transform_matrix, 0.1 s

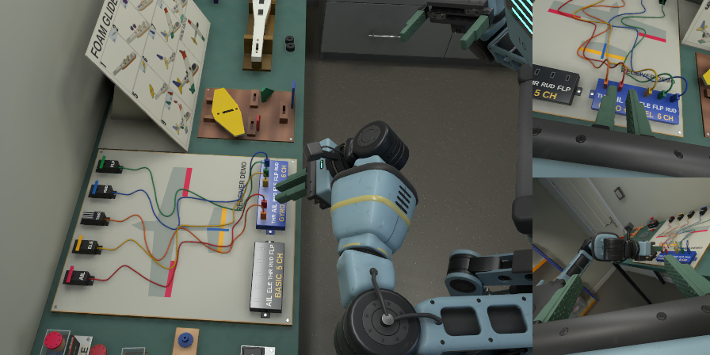R 382 -166 259, 38 92 -9, 84 -38 -39, 110. L 581 115 74, 72 17 -67, 23 -97 0, 15. Camera 456 672 914, 16 -56 -81, -96 -29 1
right matrix: 0.390 0.840 0.378 0.382 -0.070 -0.382 0.922 -0.166 0.918 -0.386 -0.090 0.259; gripper: 0.110
left matrix: 0.652 0.231 0.722 0.581 0.156 -0.973 0.170 0.115 0.742 0.002 -0.671 0.074; gripper: 0.015

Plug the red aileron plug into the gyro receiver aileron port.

right matrix: 0.390 0.840 0.378 0.382 -0.070 -0.382 0.921 -0.166 0.918 -0.385 -0.090 0.259
left matrix: 0.652 0.231 0.722 0.571 0.156 -0.973 0.170 0.112 0.742 0.002 -0.671 0.102; gripper: 0.055
